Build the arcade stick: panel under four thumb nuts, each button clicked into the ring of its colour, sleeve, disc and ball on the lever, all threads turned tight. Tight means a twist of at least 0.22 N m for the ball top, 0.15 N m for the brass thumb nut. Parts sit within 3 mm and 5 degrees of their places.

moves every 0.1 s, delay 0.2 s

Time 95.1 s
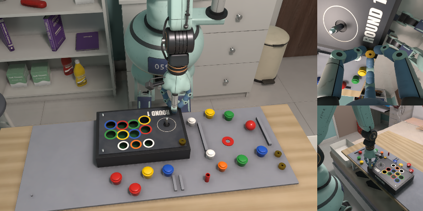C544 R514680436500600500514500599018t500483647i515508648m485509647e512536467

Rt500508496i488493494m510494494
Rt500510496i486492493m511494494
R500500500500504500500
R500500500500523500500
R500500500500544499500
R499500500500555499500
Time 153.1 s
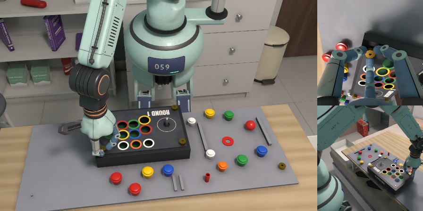C544 R461680392500600500496500600018t500483647i515509647m485508647e485557449

R499500500501444500500t500496500m497502500
R499500500501444500500i502501500
R500500500500443500500
R500501500500444500500
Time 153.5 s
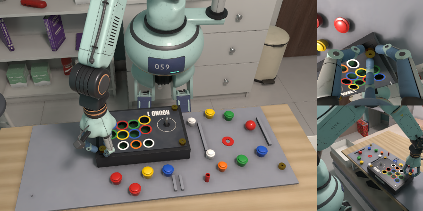C544 R460680392500600500424500565029t500478646i519511646m481511647e485557449

R500500500500445500500
R500500500500444500500
R500500501500444501500
R500500500500444501500
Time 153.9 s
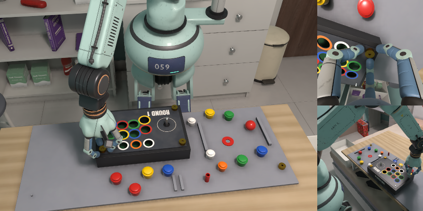C544 R460680392500600500401500487029t500477646i520511647m480511647e485557449

R500500500500445500500
R500500500501443500500
R500500500501443501500
R501500500500444500500
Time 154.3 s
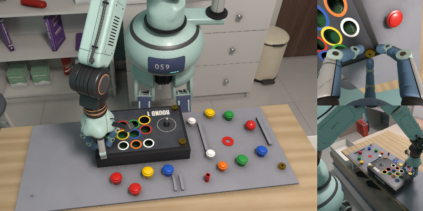C544 R460680392500600499443500418029t500477646i520511647m480511647e485557450

R500500500500445500500
R499500500500444500500
R500500500500445501500
R500500500500444501500
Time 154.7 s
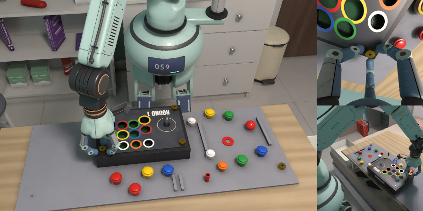C544 R460680392500600500523500403029t500477646i520511647m480511647e484557450

R501500500501444501500
R500500500501444500500
R500500500500443500500
R500500500500444500500
